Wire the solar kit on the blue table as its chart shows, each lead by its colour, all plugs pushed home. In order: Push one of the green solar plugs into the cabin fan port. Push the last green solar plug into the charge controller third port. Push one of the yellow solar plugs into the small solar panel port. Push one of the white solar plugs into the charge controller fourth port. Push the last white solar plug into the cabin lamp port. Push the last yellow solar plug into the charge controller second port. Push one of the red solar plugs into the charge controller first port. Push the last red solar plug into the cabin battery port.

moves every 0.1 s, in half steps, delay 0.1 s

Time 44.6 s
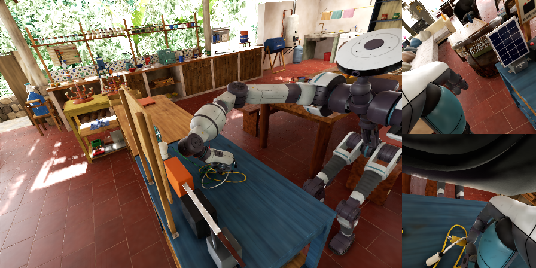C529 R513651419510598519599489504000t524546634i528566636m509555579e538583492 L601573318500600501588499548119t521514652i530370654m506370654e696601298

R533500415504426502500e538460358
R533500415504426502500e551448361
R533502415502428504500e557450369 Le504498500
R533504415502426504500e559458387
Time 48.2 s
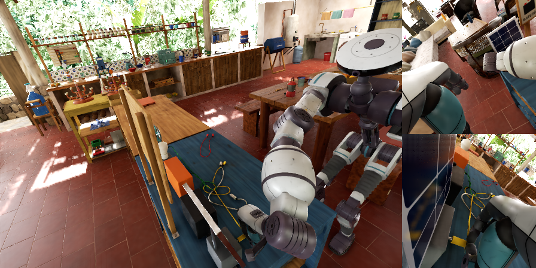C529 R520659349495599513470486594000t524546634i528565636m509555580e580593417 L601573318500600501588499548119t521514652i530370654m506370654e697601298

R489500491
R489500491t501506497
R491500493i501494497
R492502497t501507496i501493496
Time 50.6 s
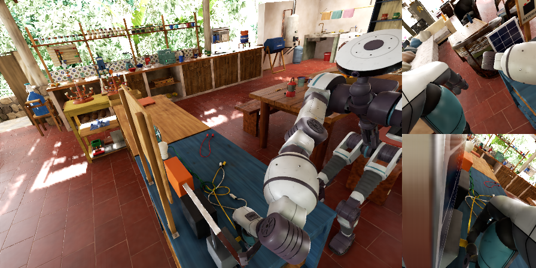C529 R516659348494599513470485594000t523547634i527566636m509555579e589601410 L601573318500600501588500548119t521514652i530370654m506370654e696601298

R498500502t502503497i501497496m500500503
R500500504t502493500i499509499m500500507
R500496504t501486501i498517499m500499513
R502490504t501484502i498518501m500499510
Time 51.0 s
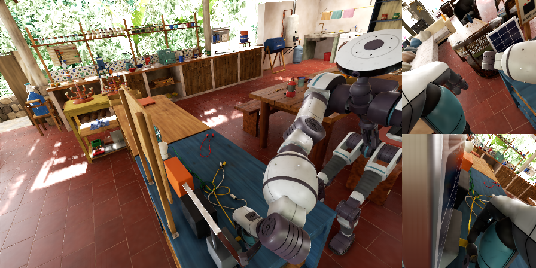C529 R516659348494599514470485594000t524544633i527571635m509555584e585599413 L601573318500600501588500548119t521514652i530370654m506370654e696601297

R508484503t501486501i499510500m500500506e479466518
R519472512498502500500t500495499e457430538
R532462525498506500500t500500499e446408553
R550454542498510500500t500502499e443396565
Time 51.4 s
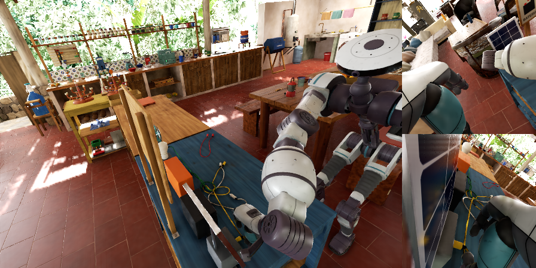C529 R519655350493599513471486595020t524529634i526585635m509555592e577586420 L601573318500600501588500548119t521514652i530370654m506370654e697601298

R565454553498512498500t500502499e450398570 Le498500500
R575444560498516498500e458396574
R586444565498518498500e464410573
R584446573498526498500e468420577
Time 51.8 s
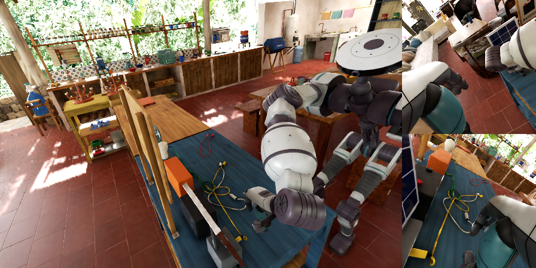C529 R533645361492599512480487597018t524531633i526585635m509555592e568564435 L601573318500600501588500548119t521514652i530370654m506370654e697601298

R577454580496536498500e468434577
R561460585494548500500e466446579
R548468592494562502500e463458587
R529484590494570502500e461474588
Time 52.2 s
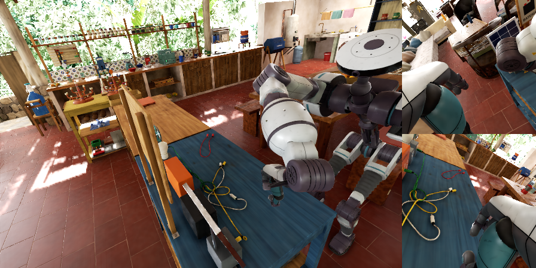C529 R548636378492599509508492599018t524531633i526585635m509555592e561551453 L601573318500600501588500548119t521514652i530370654m506370654e696601298

R507500582494572504500e461488584
R480522568497572506500e462506573
R458540554497572506500e459528564
R441554535499564506500e454560554
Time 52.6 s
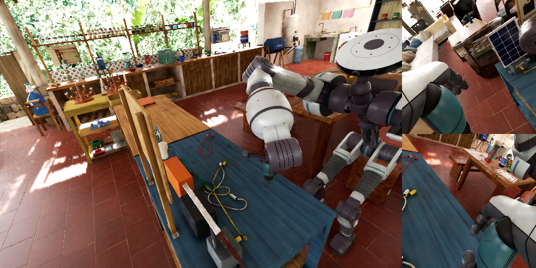C529 R547637394490599509556498583018t524531633i526585635m509555592e553551468 L601573318500600501588500548119t521514652i530370654m506370654e697601298

R425562518498552504500e460572527
R418568499498540504500
R414566483498528504500
R428556480500518504500
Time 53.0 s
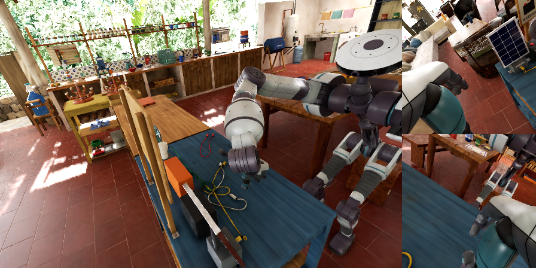C529 R531650396491599511582501557018t524531633i526585635m509555592e547566470 L601573318500600501588500548119t521514652i530370654m506370654e696601298

R449540484500510504500
R471522490498504504500
R490508497498502502500
hold
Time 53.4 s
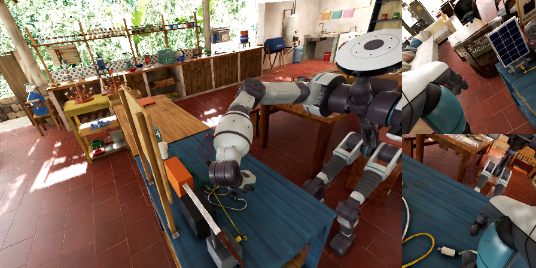C529 R522658393490599512586502551018t524531633i526585635m509555592e547572465 L601573318500600501588499548119t521514652i530370654m506370654e696601298

hold
R500500498
R496510500t500503500i500496500
R492520503t500504500i500495500
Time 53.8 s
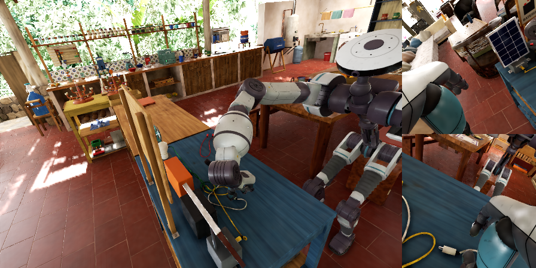C529 R522658393490599512586503551018t524531633i526585635m509555592e547572465 L601573318500600501588500548119t521514652i530370654m506370654e696601298

R490528503t500504500i500495500
R490530503t500503500i501495500
R490530503i501495500
R492528503500498502500t500502500i501495500
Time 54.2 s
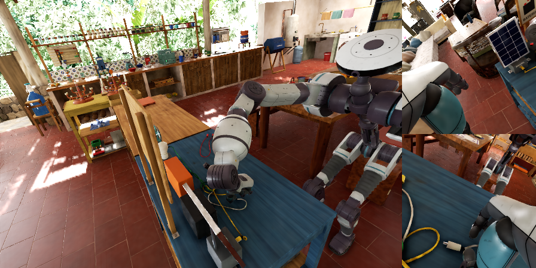C529 R520663394490599512586502551010t524536633i526578635m509555592e547577465 L601573318500600501588500548119t521514652i530370654m506370654e696601298

R496524500t500503500i500495500
R500518500t500503500i500495500
R500510500t500504500i500495500
Rt500504500i501495500
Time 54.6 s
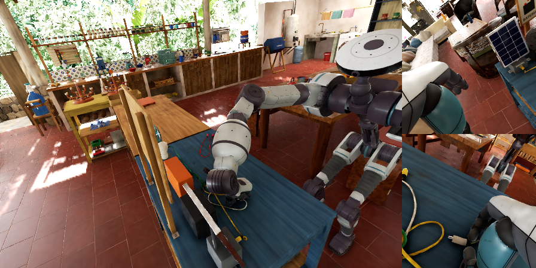C529 R519668394489599512585503552004t524539633i527572635m509555592e546579464 L601573318500600501588500548119t521514652i530370654m506370654e696601298

Rt500504500i501495500
Rt500504500i501495500
Rt500505500i500496500
Rt500501500i500496499
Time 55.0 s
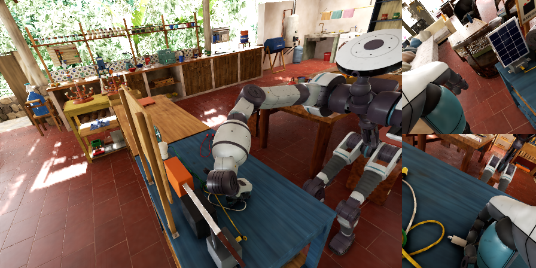C529 R519668394489599512585503552000t524544634i528566636m509555592e546579464 L601573318500600501588500548119t521514652i530370654m506370654e696601298

Rt500502499i500497499
Rt501504498i501496498m500500498
Rm500500496
hold
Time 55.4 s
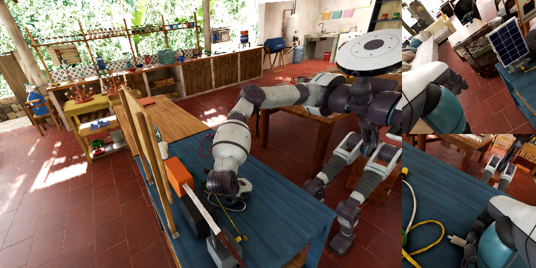C529 R519668394489599512585503552000t524544634i528564636m509555591e546579464 L601573318500600501588500548119t521514652i530370654m506370654e696601298

Rt500505498m500500497
R498492502m500500498
R498482504500498500500e502482502
R491464515500492500500i500496498m500500499
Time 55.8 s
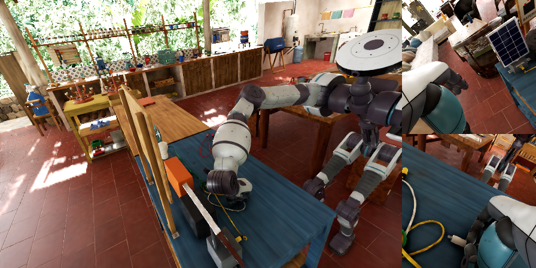C529 R519667394489599512585503552000t524545634i528564636m509555587e547577465 L601573318500600501588500548119t521514652i530370654m506370654e696601298

R480444530500482502500m500500499
R466432551496468504500m500500498
R456438572496456504500i501496498
R443454591494446504500e491440585
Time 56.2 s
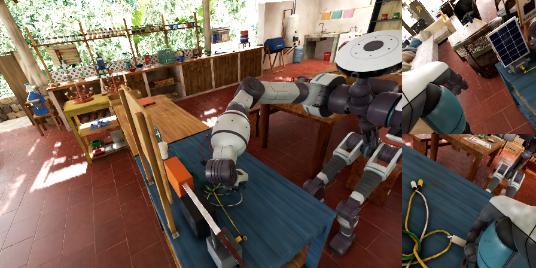C529 R514656402485599508575506566000t524545634i528564636m509555586e545567474 L601573318500600501588499548119t521514652i530370654m506370654e696601297

R434474600495438506500t501506497i501495497e490448601
R430490606495434506500e489460611
R431502610494432504500t501507497i501494497m500500498e492470619
R429508610492432505500e496476627
